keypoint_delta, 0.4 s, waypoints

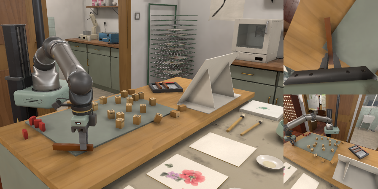R -196 436 784, 0 100 0, 3 0 100, 14. Base. Camera 468, 0 30 95, 100 -1 0

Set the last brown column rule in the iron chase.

R500440500500500514500500486 B500500500
